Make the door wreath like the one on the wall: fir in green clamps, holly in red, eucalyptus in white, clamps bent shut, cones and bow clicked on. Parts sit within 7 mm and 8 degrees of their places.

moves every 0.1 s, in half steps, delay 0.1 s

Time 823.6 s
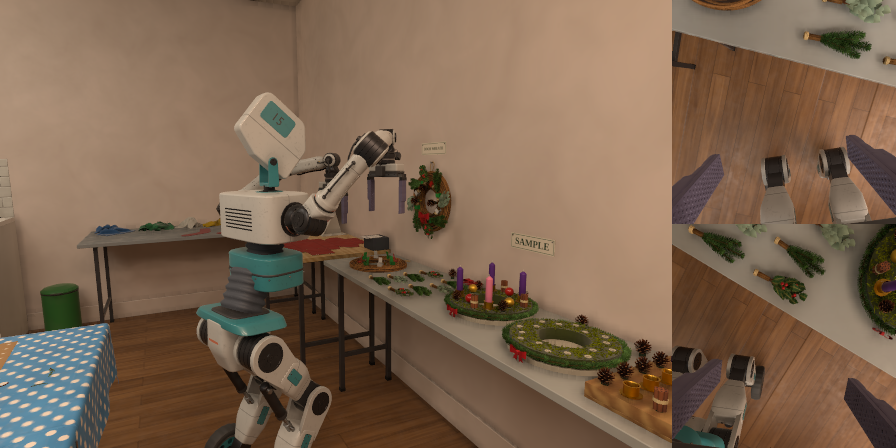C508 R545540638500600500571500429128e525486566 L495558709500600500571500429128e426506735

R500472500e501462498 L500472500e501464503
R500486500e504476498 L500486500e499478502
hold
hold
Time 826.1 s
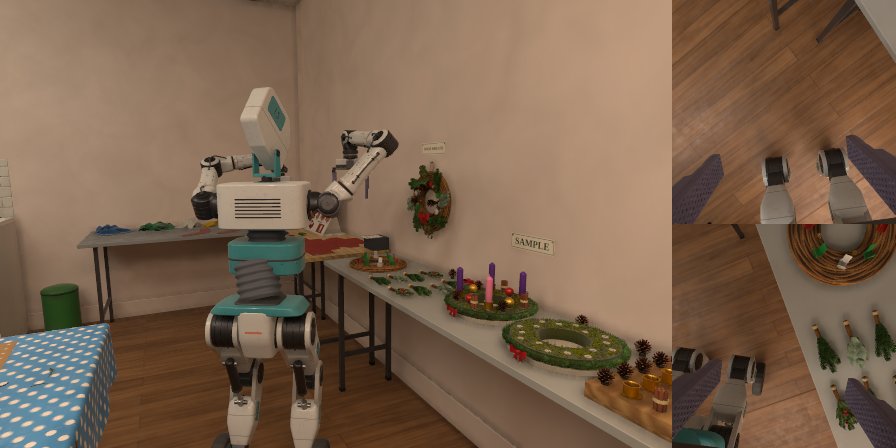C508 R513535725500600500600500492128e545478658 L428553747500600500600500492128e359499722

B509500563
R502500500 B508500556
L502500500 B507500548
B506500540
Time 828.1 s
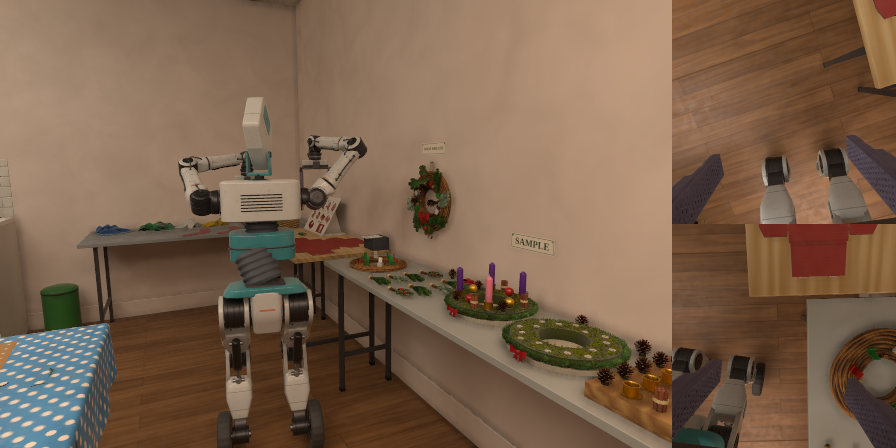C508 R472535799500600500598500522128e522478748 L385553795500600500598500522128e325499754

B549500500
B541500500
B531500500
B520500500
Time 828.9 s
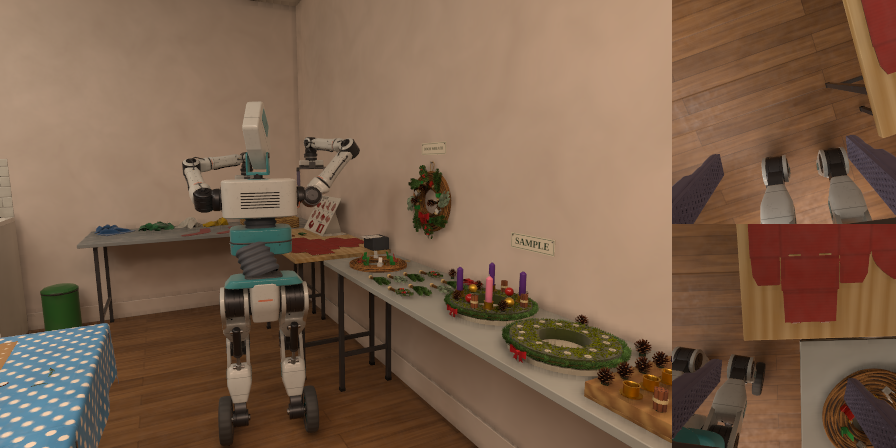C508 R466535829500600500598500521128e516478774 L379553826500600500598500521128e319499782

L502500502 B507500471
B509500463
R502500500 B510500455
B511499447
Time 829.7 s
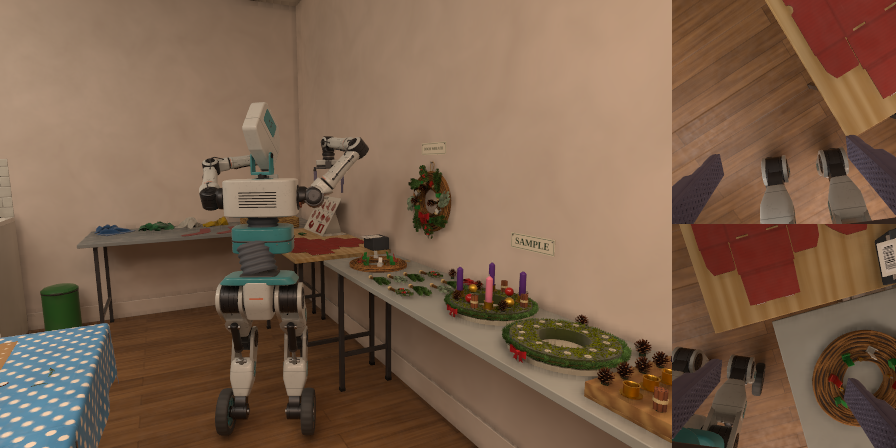C508 R492535820500600500600500495128e526478753 L407553839500600500600500495128e338498812

B516499422
B516499420
B516499419
B517499419
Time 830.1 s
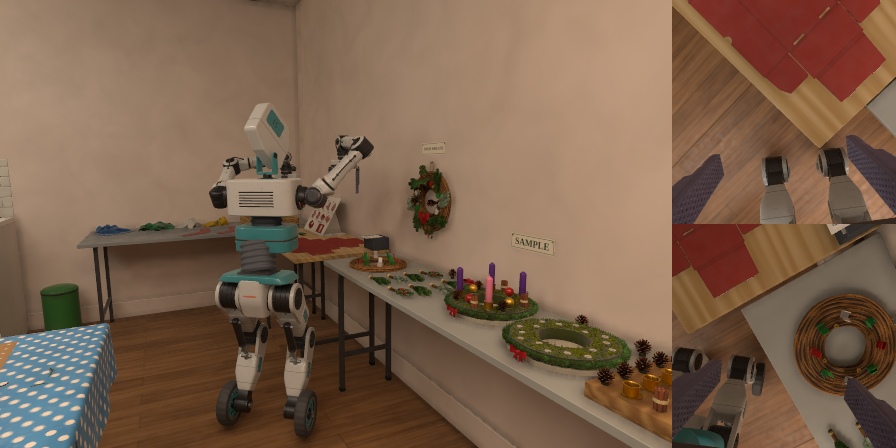C508 R512535806500600500596500472128e530478733 L434553844500600500596500472128e360498834

B517499420
B516499423
B515499426
B515499429
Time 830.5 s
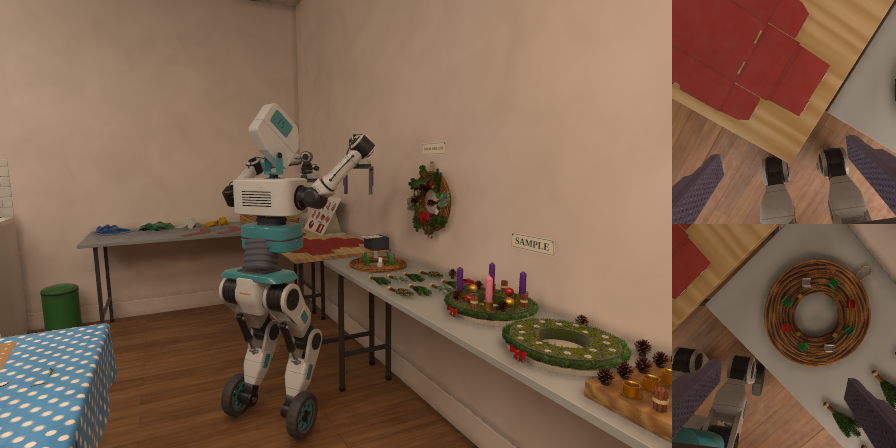C508 R529535787500600500586500450128e528478712 L462553843500600500586500450128e388498851

B514499434
B513499440
B511499447
B509500454
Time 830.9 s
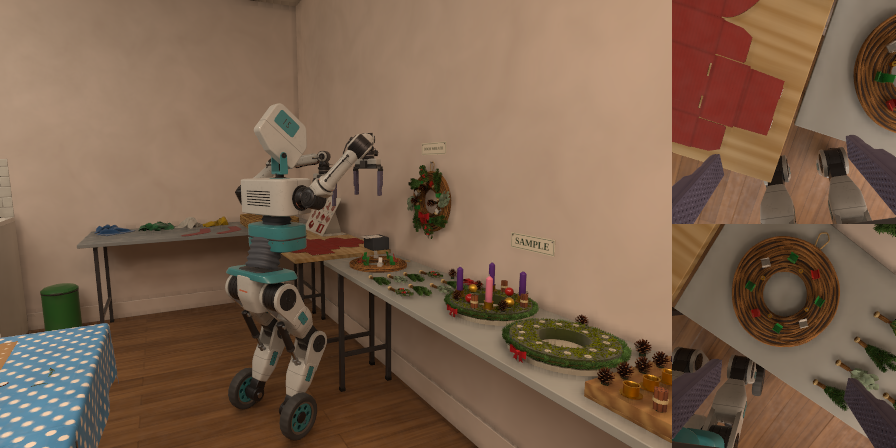C508 R539535768500600500574500433128e523478695 L485553837500600500574500433128e415498859

B508500462
B506500470
R499500502 L499500502 B504500479
B502500488
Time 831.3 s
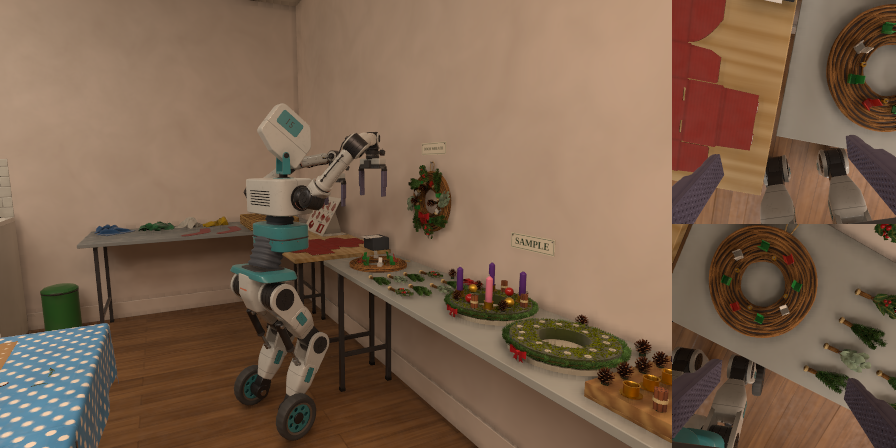C508 R543535756500600500566500425128e519478685 L498553831500600500566500425128e431498862

R499500502 L497500501
hold
hold
hold
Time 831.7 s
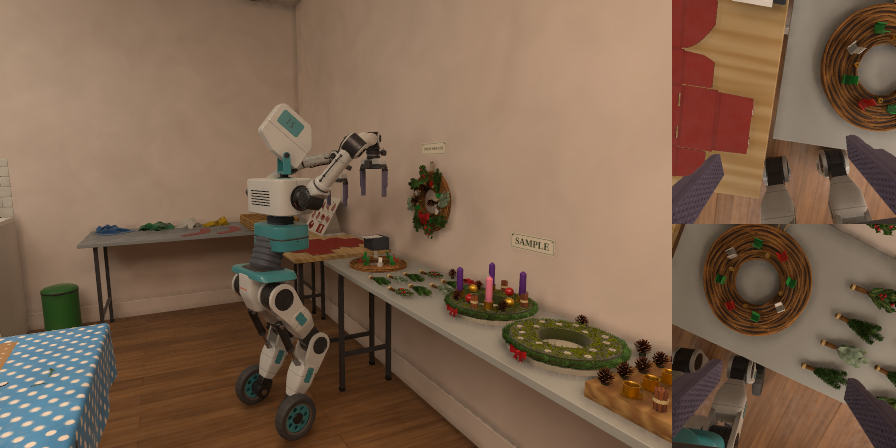C508 R543535754500600500564500423128e518478684 L500553830500600500564500423128e433499862

E499500
E486503
E458508
E427514
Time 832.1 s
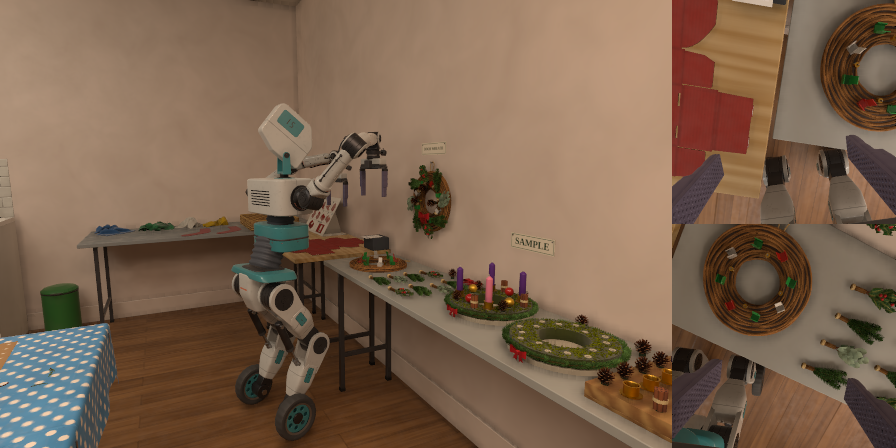C508 R543535754500600500564500423128e518478684 L500553830500600500564500423128e433499862

E407518
E407518
E429514
hold
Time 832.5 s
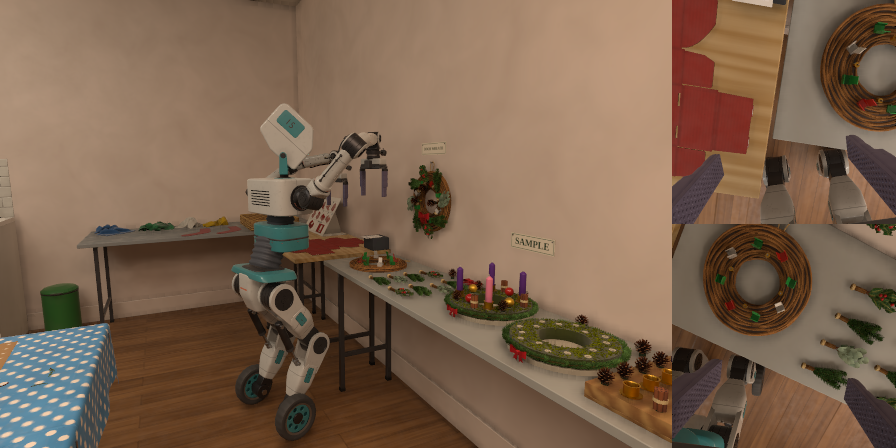C508 R543535754500600500564500423128e518478684 L500553830500600500564500423128e433499862

hold
hold
hold
hold
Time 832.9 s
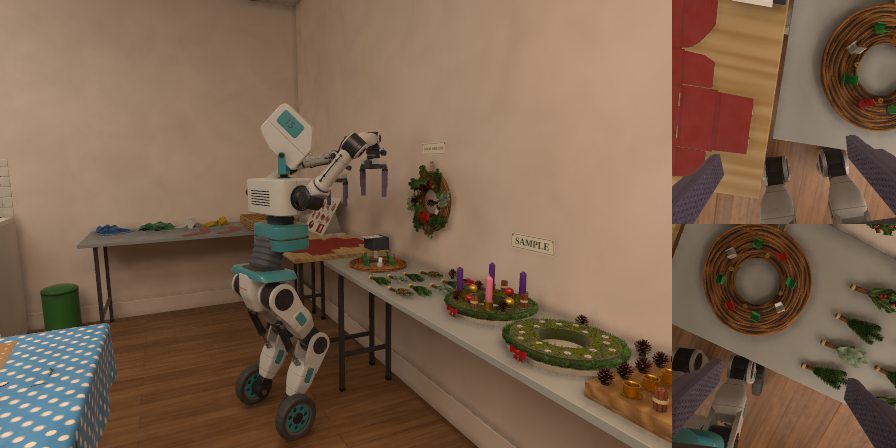C508 R543535754500600500564500423128e518478684 L500553830500600500564500423128e433499862

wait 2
L493500515
L486500533
L476500558
L467500576
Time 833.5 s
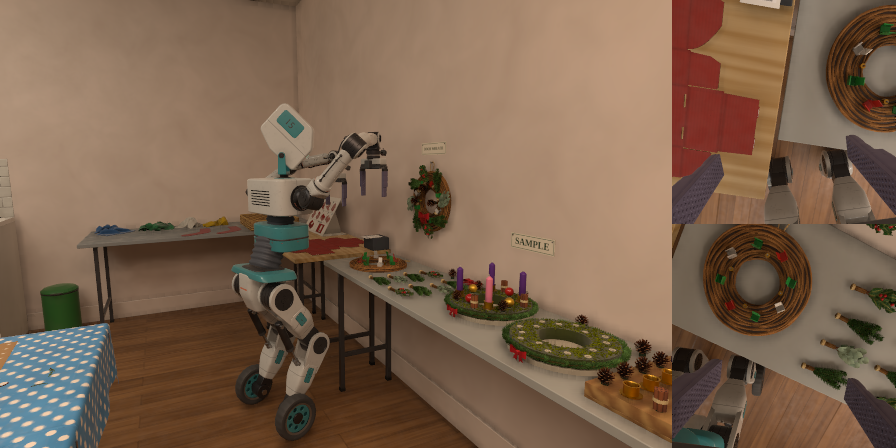C508 R543535754500600500564500423128e518478684 L498553835500600500564500423128e431499864

L464500585
L464500587
L464500585e451508523
L467500580
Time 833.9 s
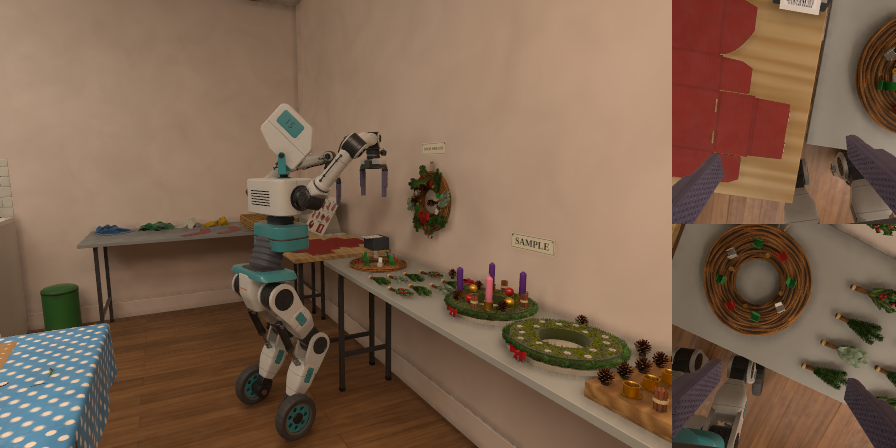C508 R543535754500600500564500423128e518478684 L491553851500600500564500423128e420503871

L474500564
L481502543
L491500521
hold
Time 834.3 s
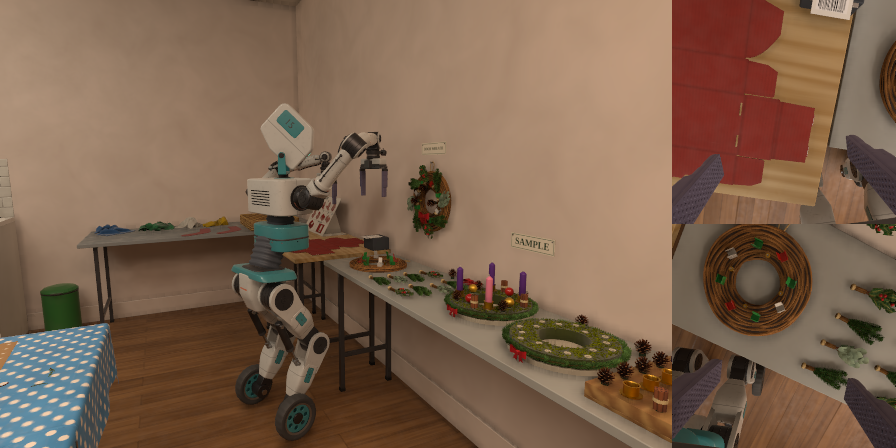C508 R543535754500600500564500423128e518478684 L485553865500600500564500423128e413505874

hold
L500500500
hold
hold
R504500494500504500500
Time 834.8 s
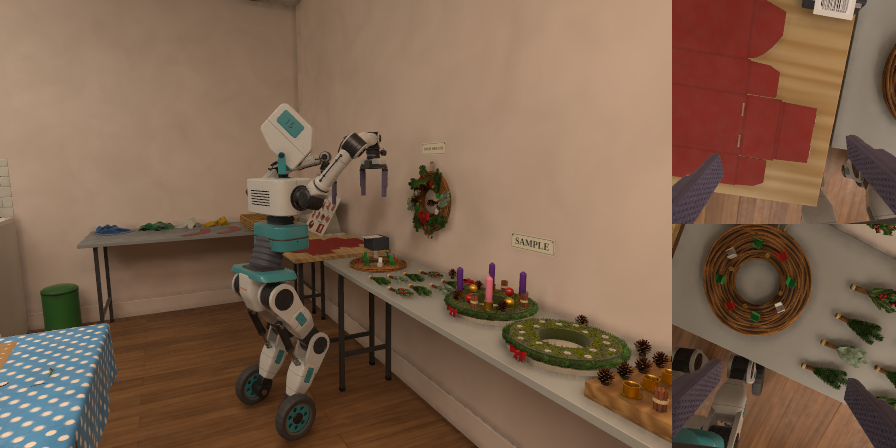C508 R543535754500600500564500423128e518478684 L485553866500600500564500423128e412505874

R507500485500508498500
R512502475500514498500
R516504465498522498500
R519504455498526496500e486506473
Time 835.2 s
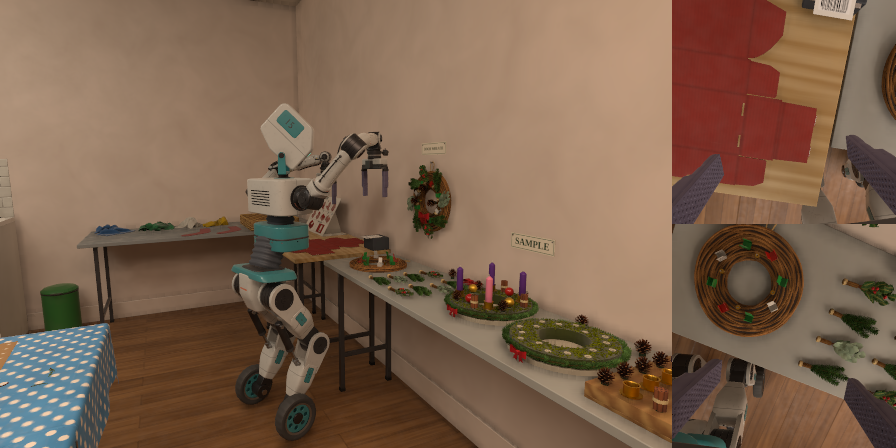C508 R545535750501600500558499418128e517479682 L485553865500600500564500423128e412505874

R520506446498532496500e482506465
R520510437498536498500e481512461
R521516430498540498500e483518457
R519520425498546498500e483524453
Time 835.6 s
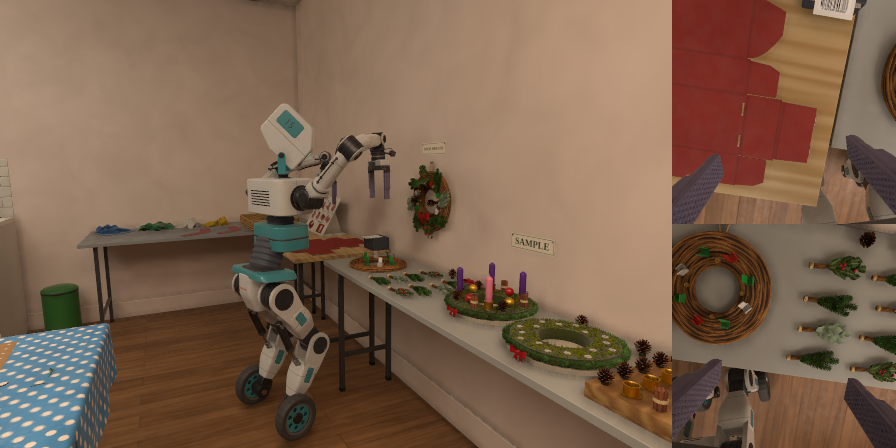C508 R549536740503600498539497408128e514481674 L485553865500600500564500423128e412505874

R515526421498548498500e483528451
R509532421498550500500
R505540423498552502500
R499548428496552504500
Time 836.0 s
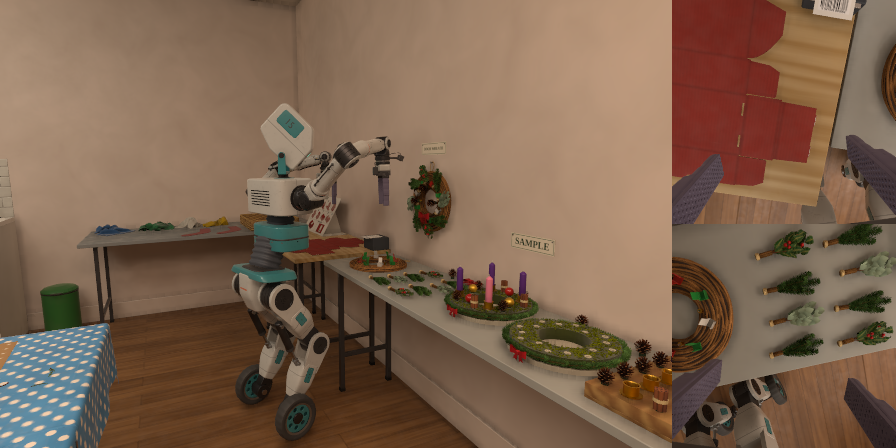C508 R553543721502600497499497400128e510488663 L485553865500600500564500423128e412505874

R494554434496550506500e491550459
R490560443497548508500e495558460
R487566453497548508500e498560464
R481570463495546508500e502562470
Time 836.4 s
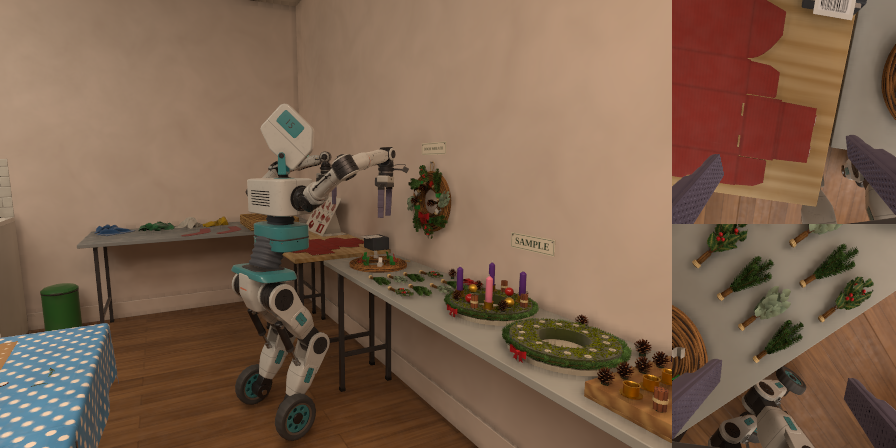C508 R551556707495600496462494408128e508500653 L485553865500600500564500423128e412505874

R478572475493542509500e508564477
R477570488491538509500e517568485
R478568499490534507500e522564493
R479564509490530505500e524562498
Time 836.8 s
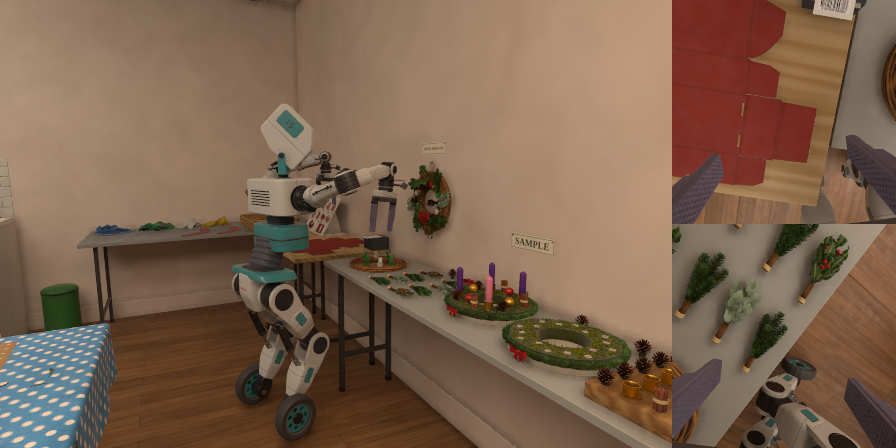C508 R546571703488599494436487425128e509514648 L485553865500600500564500423128e412505874

R477558516488528503500e528556506 L500500500
R479550521486524499500e533548514
R484544523486522497500e535544518
R488538525485520493500e536536522
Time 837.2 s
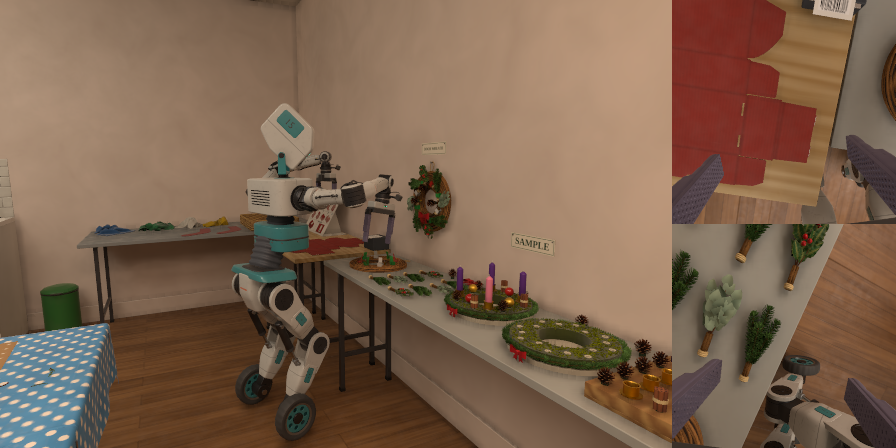C508 R542584706485598487422480440128e515526649 L485553865500600500564500423128e412505874

R490530527487516491500e536526524
R492524525487514489500e532520526
R496520522487512487500
R497514520487512485500
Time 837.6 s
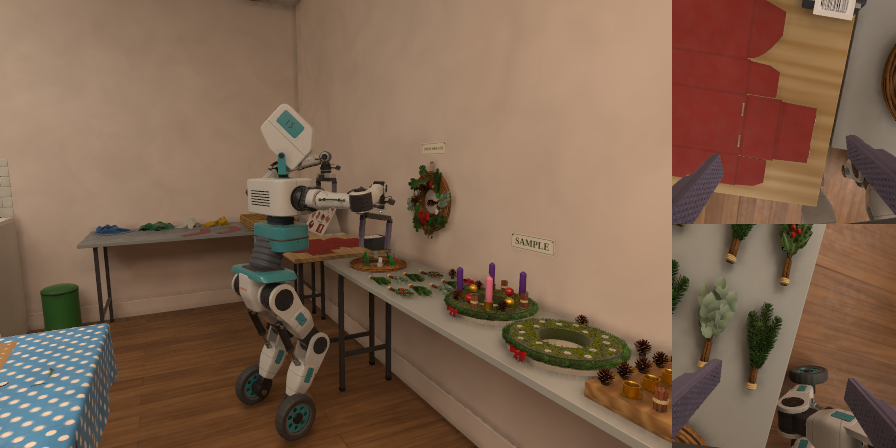C508 R540589711490597480415481451128e523532654 L485553865500600500564500423128e413505874

R501510516489510483500e528508526
R503506514491510483500e522492525 Le498496500
R505502512491508485500e520490523
R507498512491508483500e522488525 Le500500498
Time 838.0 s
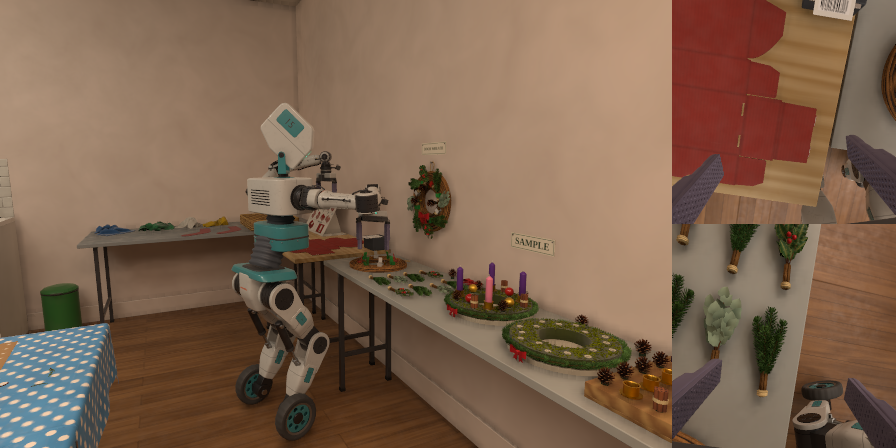C508 R540592715500596471409488460128e529534660 L485553865500600500564500423128e412504874

R507498508493506484500e513488521
R504498504495506486500
R504498502495504488500
R504498502497502492500
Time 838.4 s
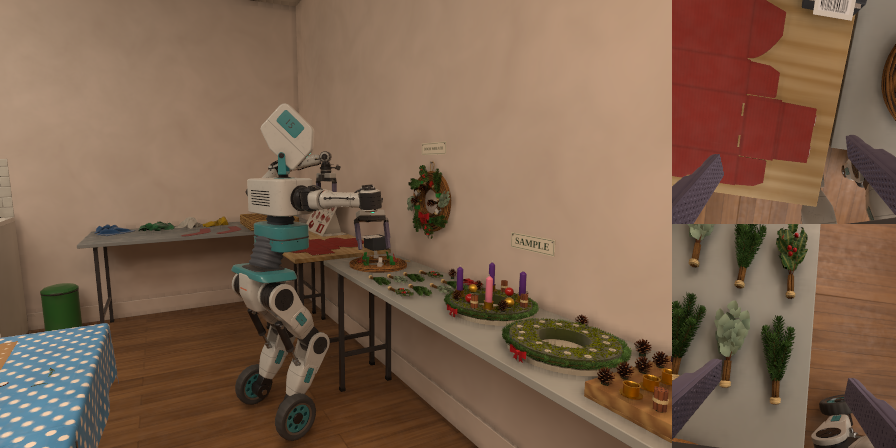C508 R542591717510594466406497466128e533532664 L485553865500600500564500423128e412504874

R502498502498502496500
hold
hold
hold
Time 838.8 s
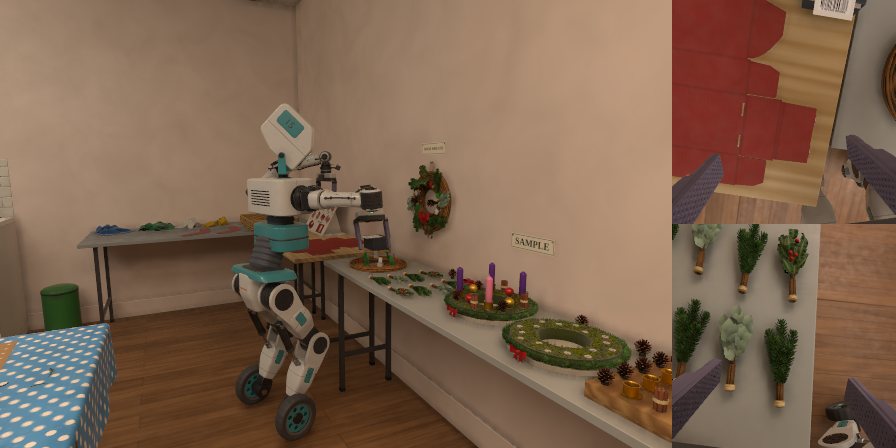C508 R542591717512593464406500467128e534532666 L485553865500600500564500423128e412504874

R500520500496500498482
R500544500492500497460e513502521
R500574500486500495460e523508537
R500594502483500493460e532516552
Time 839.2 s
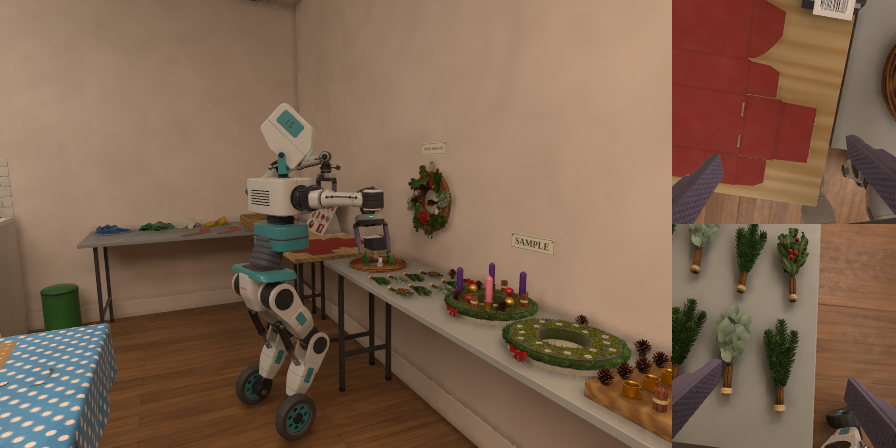C508 R542598717514591460406500467125e535532668 L485553865500600500564500423128e412504874

R500582502488500495460
R500556500496500496479
R500528498
R500508500500500500500
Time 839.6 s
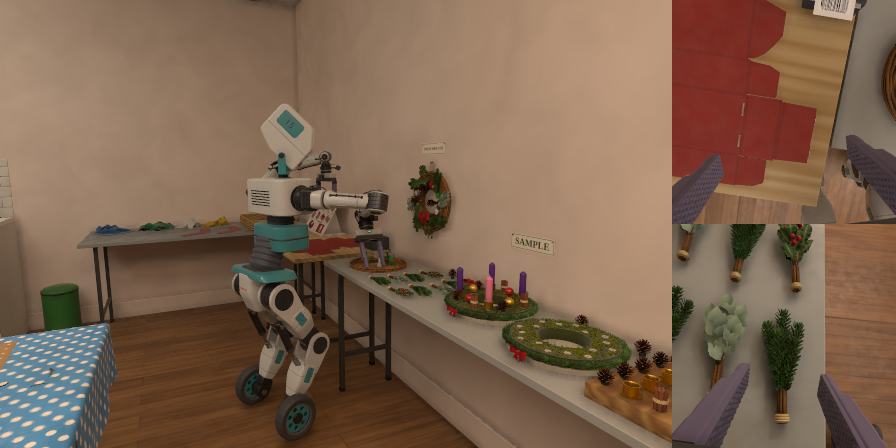C508 R542613717517587453406500467071e541536677 L485553866500600500564500423128e412504874

hold
hold
R507514485500492500500
R516532467500484500500
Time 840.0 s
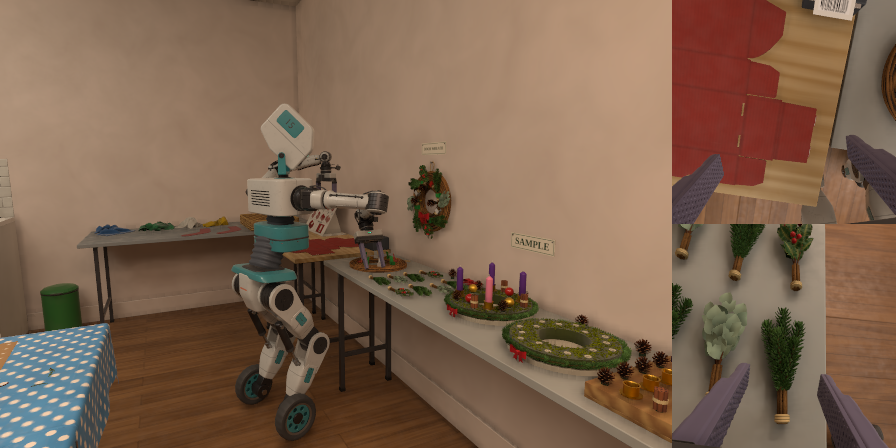C508 R542614717517587453406500466071e541536677 L485553865500600500564500423128e412504874

R521548452502484500500
R525552448502486500500
R523544452
R518530463500496500496
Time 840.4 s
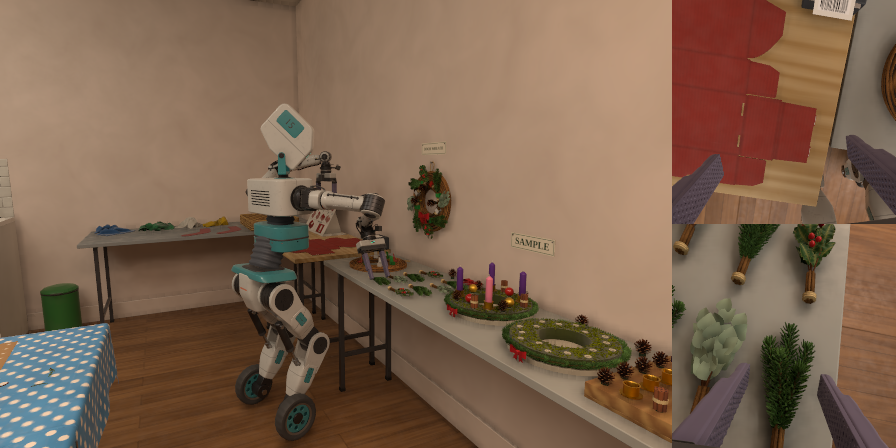C508 R547623708522587455410500457071e535538668 L485553865500600500564500423128e412504874

R511514479
hold
R500500500
hold
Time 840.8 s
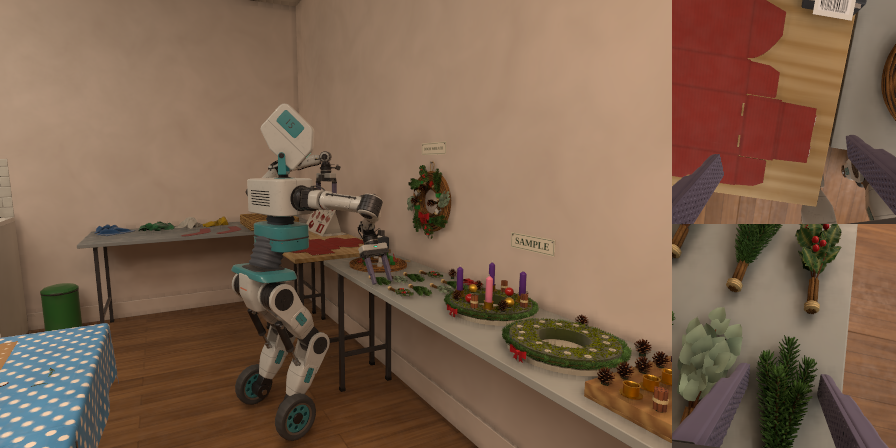C508 R549627703523587456411500455067e532538664 L485553865500600500564500423128e412504874

R500500500500500500496
hold
R500500500500500500496
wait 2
R500496500
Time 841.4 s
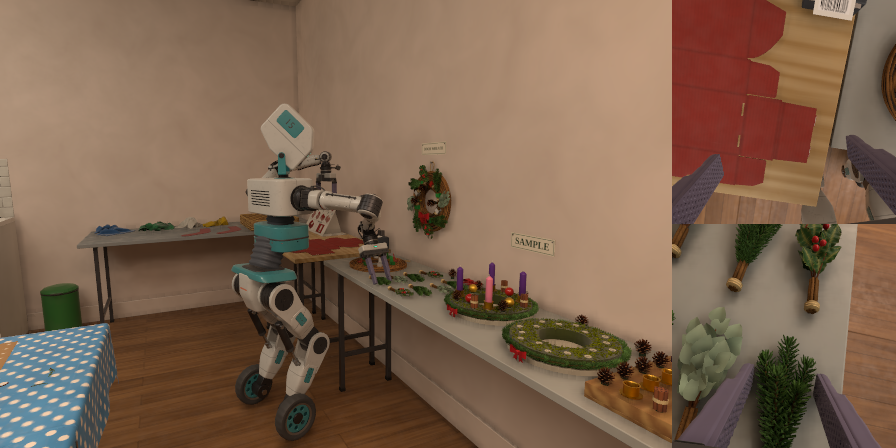C508 R549627703523587456411500455063e532538664 L485553865500600500564500423128e412504874

R500480500
R500456502
R500420502500502500500
R499396508500510500500
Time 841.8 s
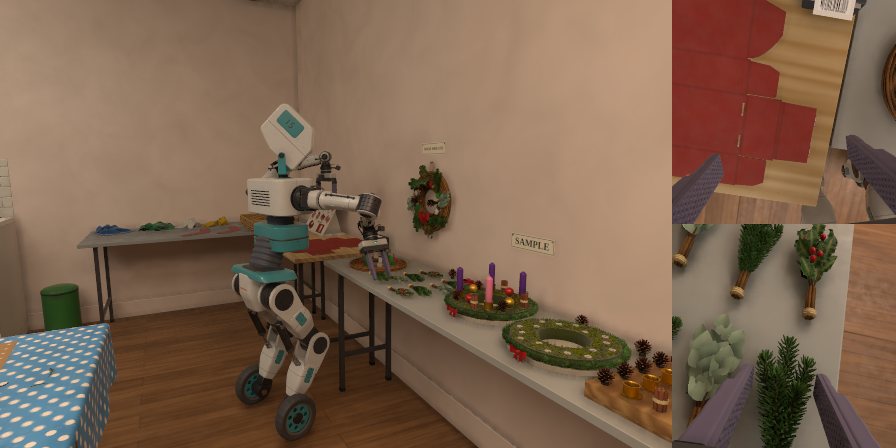C508 R549620703523587456411500455063e531537662 L485553865500600500564500423128e412504874

R493414539500536498500
R485450573502564496500e566486586
R482478595504580496500e569486604
R483494601506584496500e553492597 Le500498500
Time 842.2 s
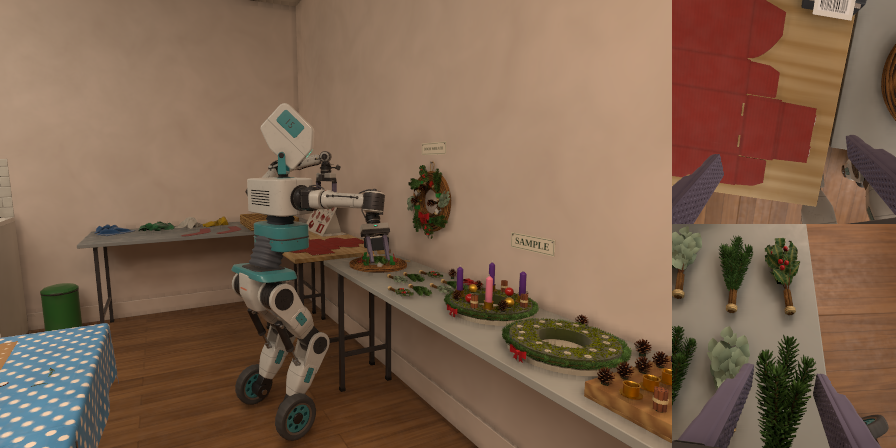C508 R547605711512587453402503480063e536534669 L485553865500600500564500423128e412504874

R483502605510586495500e536500582
R485502607512588495500e525500566
R490502611512590495500
R494502615514592495500
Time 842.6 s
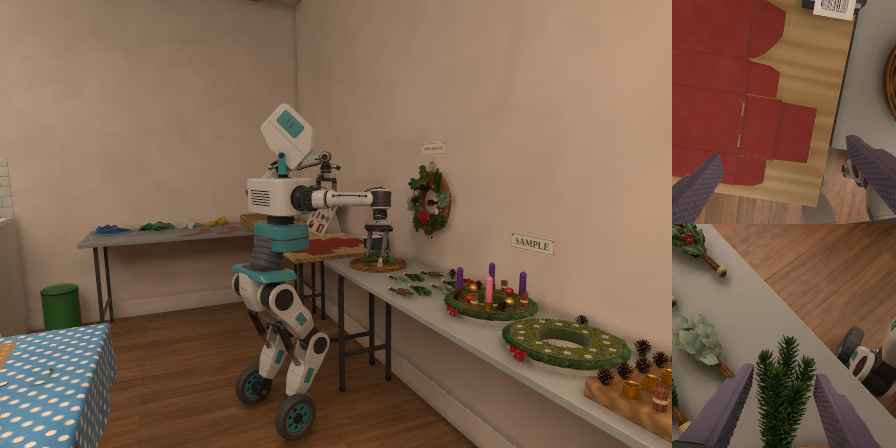C508 R543604737481590461414504551063e545533688 L485553865500600500564500423128e412504874

R502502618514592497500
R510502622516594497500
R517502625516594497500
R525502627518596497500e503500514
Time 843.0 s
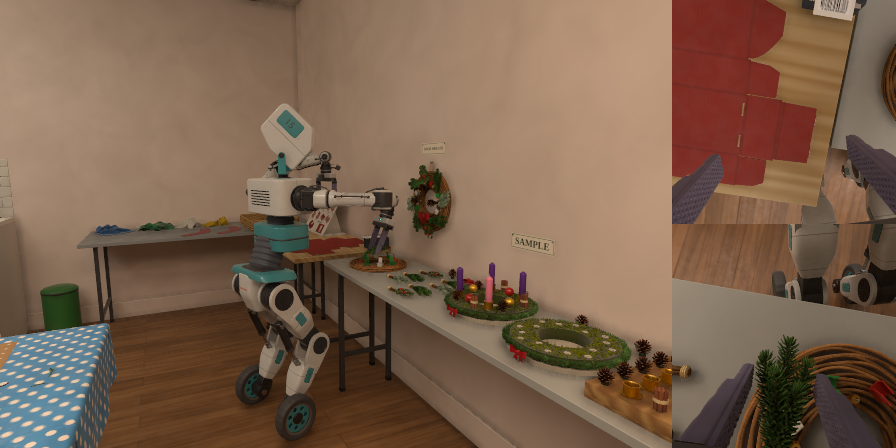C508 R544605763465593490468498595063e548535697 L485553865500600500564500423128e412504874

R533500630520596499500
R541500632520596501500
R545500633520596501500
R549500633522596501500
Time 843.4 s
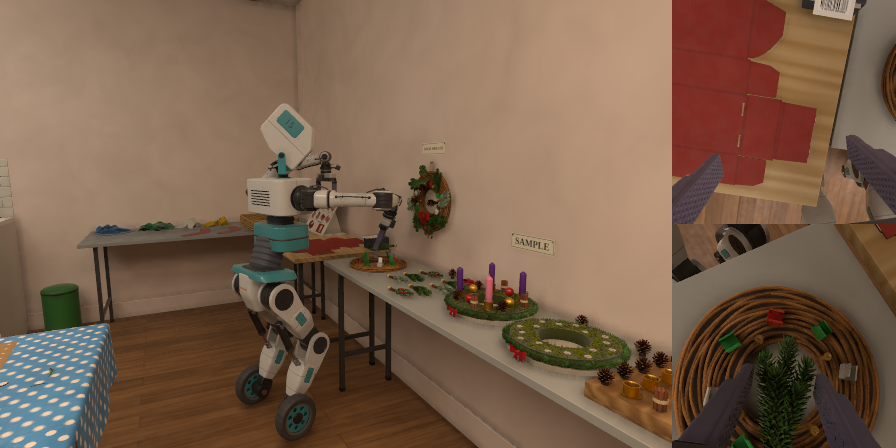C508 R551604792470592526538486591063e549536702 L485553865500600500564500423128e412504874

R549502631522592501500
R546508619522582501500
R532516588516554499500
R518522553508526499500
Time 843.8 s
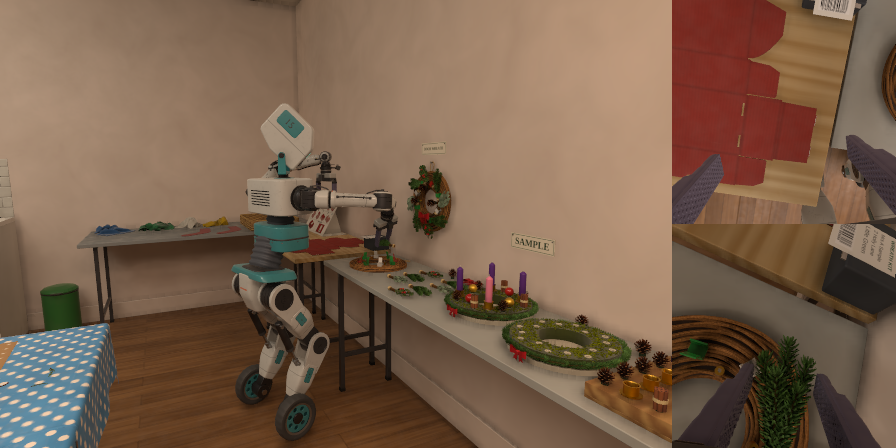C508 R560605816492586550582478552063e549537710 L485553865500600500564500423128e412504874

R507516522
R502506504502502498500
hold
hold
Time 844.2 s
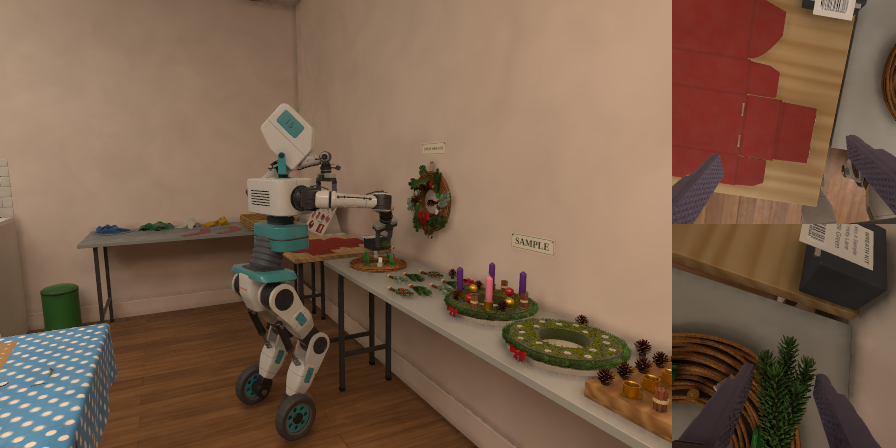C508 R562608823498584554588475541063e549539715 L485553865500600500564500423128e412504874

R499514508495500512500
R495530516490500523500
R491544519488500529500
R491550517488500527500
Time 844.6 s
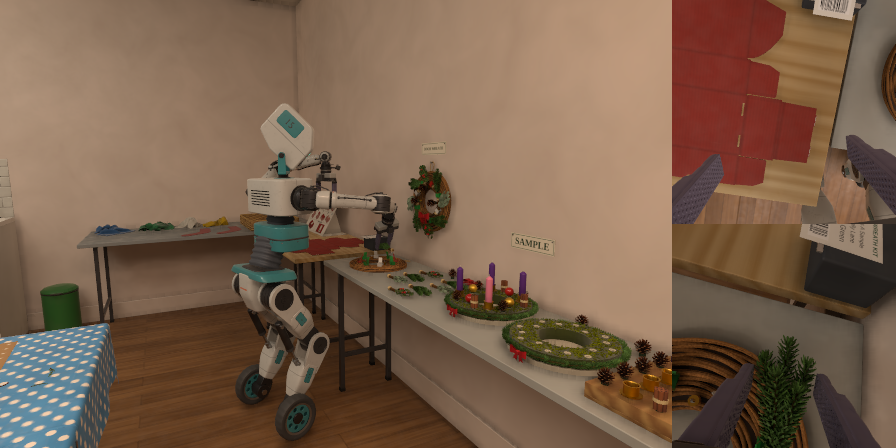C508 R562611825491586551589485542063e549541720 L485553865500600500564500423128e412504874

R495548510493500517500
R498536504496500506510
R500518500500500500505
R500506500
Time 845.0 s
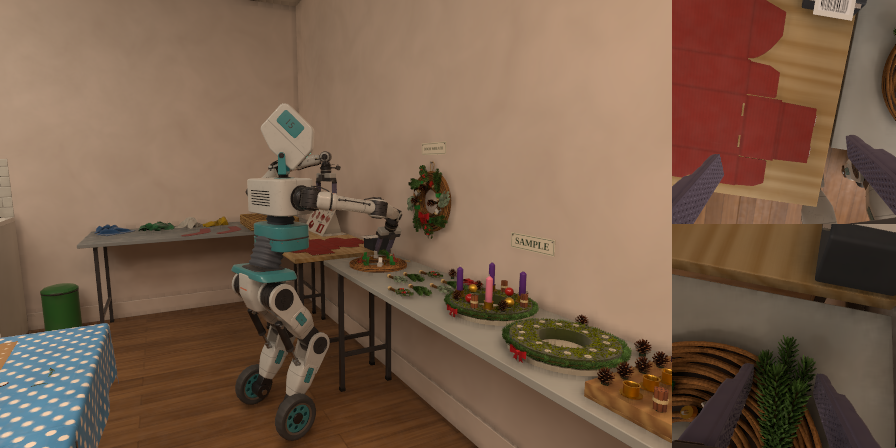C508 R561621827478587545590500543063e546547729 L485553865500600500564500423128e412504874

hold
hold
hold
hold
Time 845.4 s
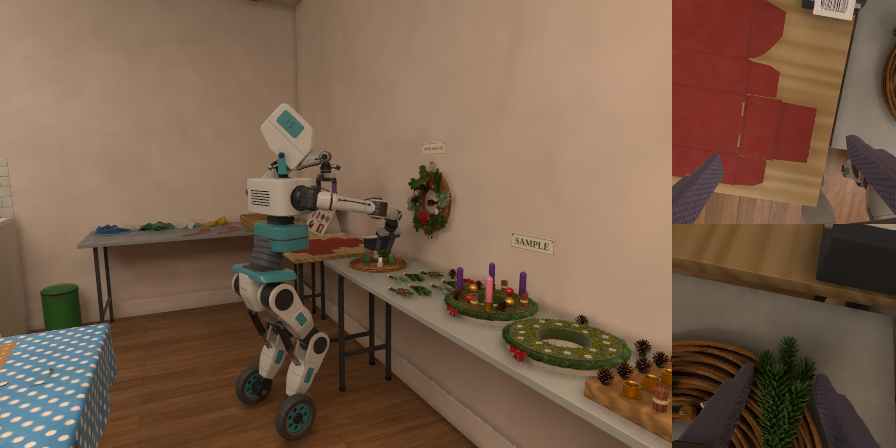C508 R561622828479586546590499543063e546548729 L485553865500600500564500423128e412504874

hold
R502496498
R503484492502500496500
R507468483503500490500
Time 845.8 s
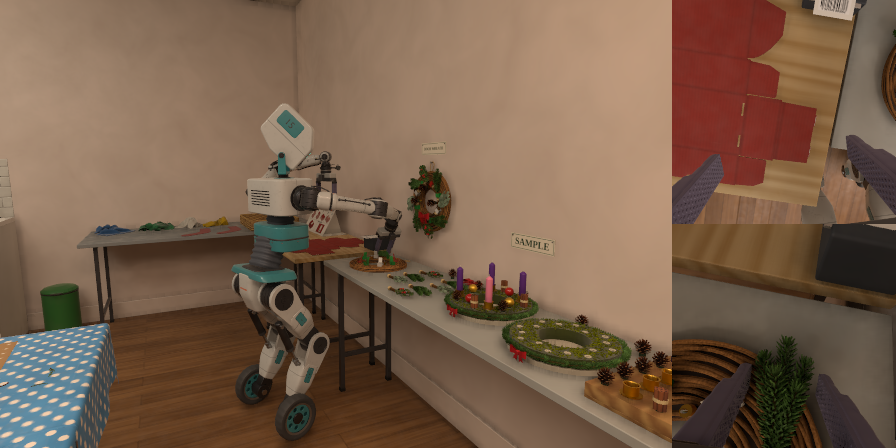C508 R561621827479587546590499543068e546548729 L485553865500600500564500423128e412504874

R514446465510498475500
R510430445514492463500
R488444419508472469500
R465474396495450484500e496478410
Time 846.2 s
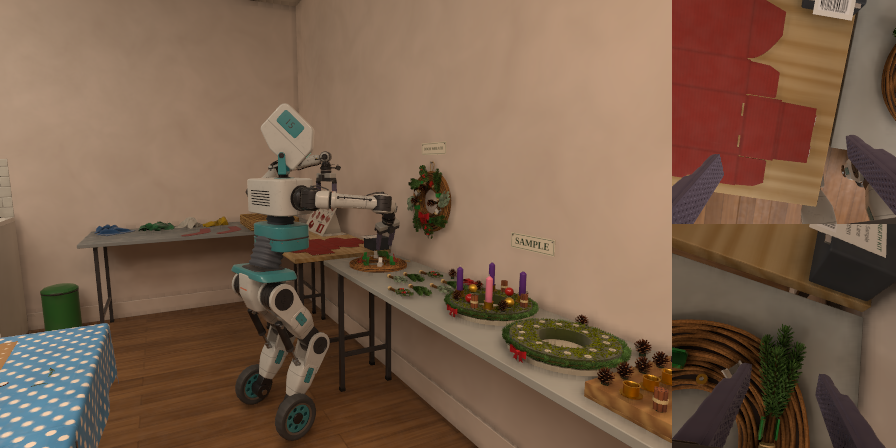C508 R563609818495586552586477546068e549540714 L485553865500600500564500423128e412504874

R454496383485438493500e493484430
R452502377482432497500
R459504370480426499500
R473502368480422501500
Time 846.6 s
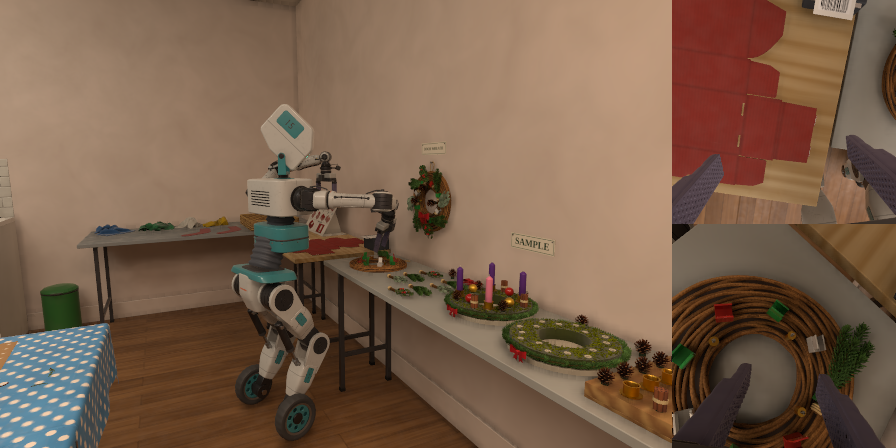C508 R555607795483590540560477577068e548537696 L485553865500600500564500423128e412504874

R489502364480418501500
R501502364480414501500
R513500365480412501500
R523500366480412503500
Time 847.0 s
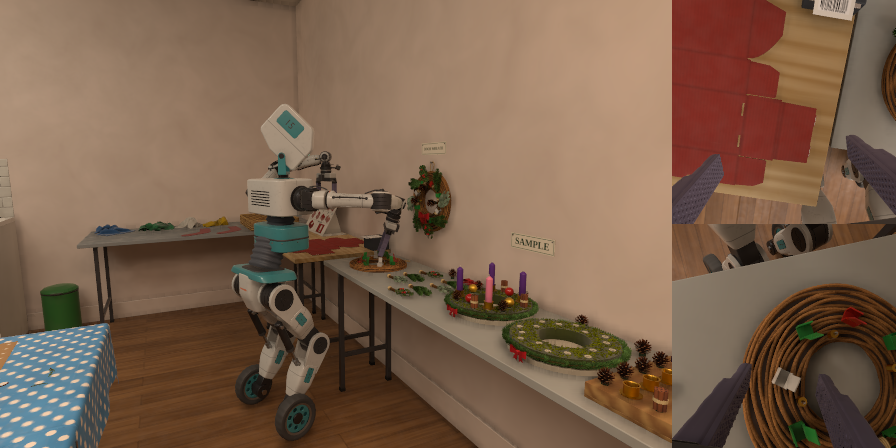C508 R552608766468594512505489599068e546536689 L485553865500600500564500423128e412504874

R529500366482412505500e497490490
R535500367482412505500
R539498371484412503500
R543498373486414503503
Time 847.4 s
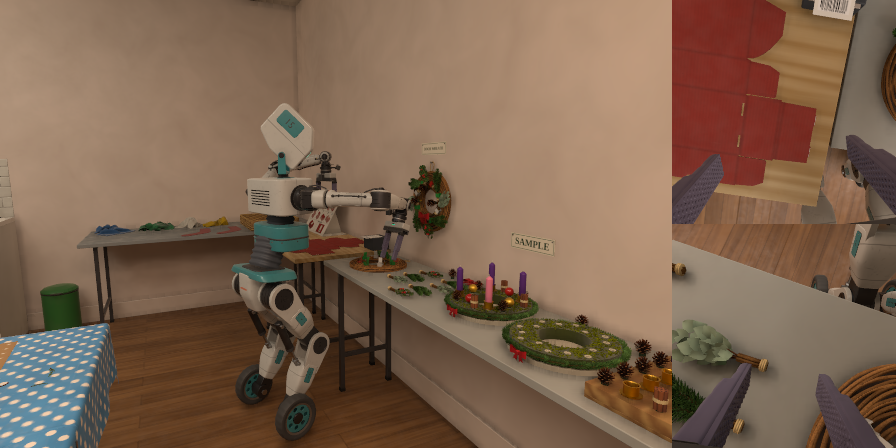C508 R560608734472593475437502578068e545534686 L485553865500600500564500423128e412504874

R545498373486416505500
R546498375486418505500
R548498378488420505500
R546498381490420507500
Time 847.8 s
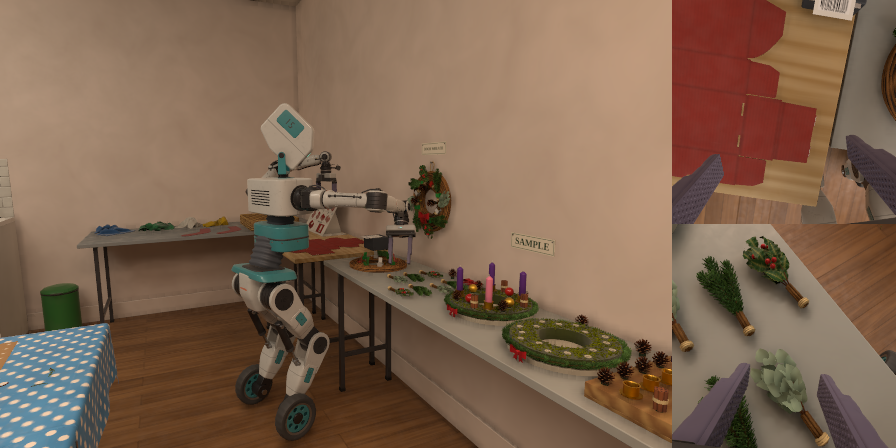C508 R570607707492589455403505525071e539534675 L485553865500600500564500423128e412504874

R542508387492428507500
R539522397494440504500
R527530426496460502500
R513530459498482502500
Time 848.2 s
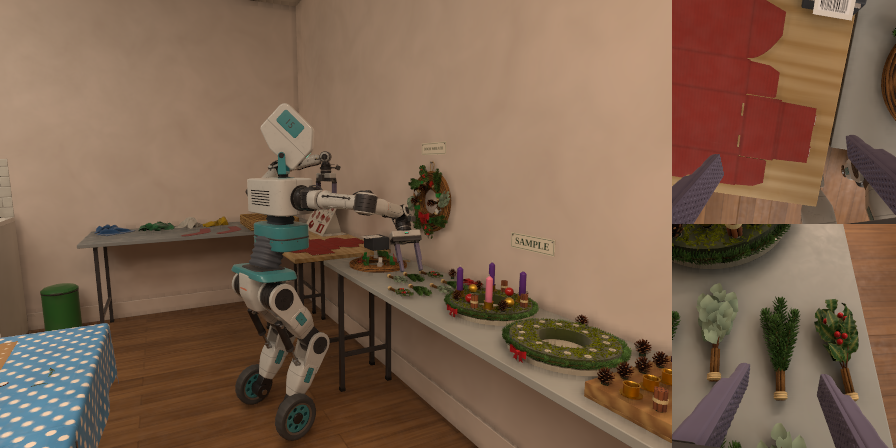C508 R579610683512587452403501476071e527535658 L485553865500600500564500423128e412504874

R505518484
R500506496500498500500
hold
hold
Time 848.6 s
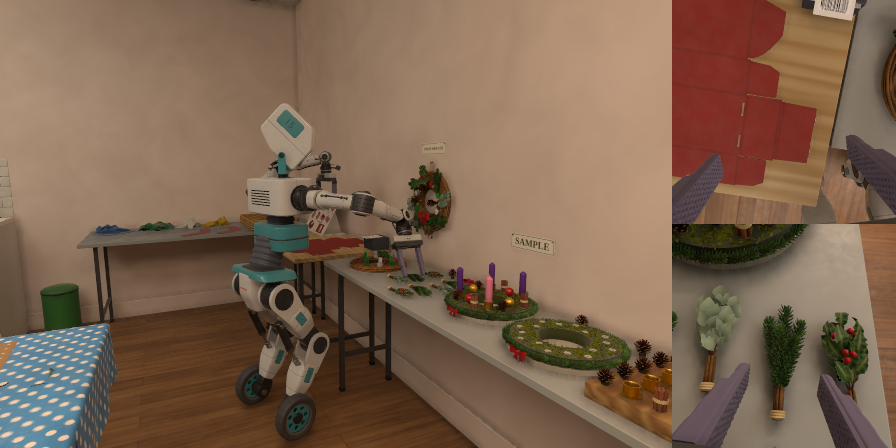C508 R579614680514587453404500471071e524535656 L485553865500600500564500423128e412504874

R505508490500500500500
R510518477500496500500
R516532463500494500500
R519540455500492500500
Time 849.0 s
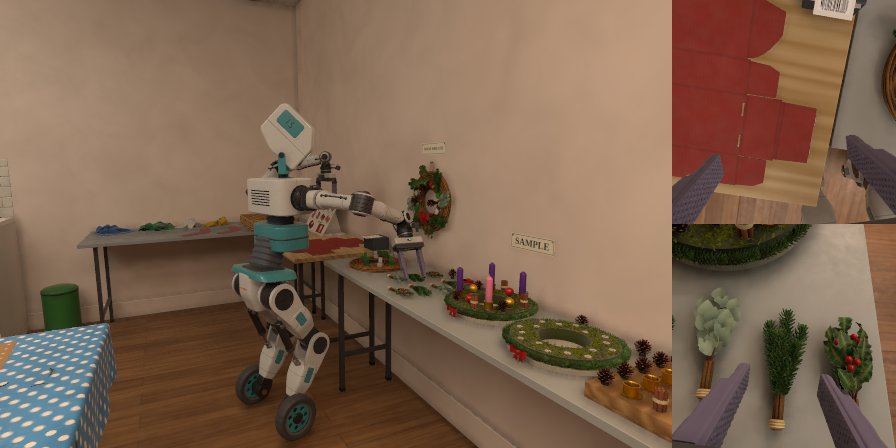C508 R581616677515587453405500469071e524535655 L485553865500600500564500423128e412504874

R519544453
R517540457
R512530465
R508518473500498498496
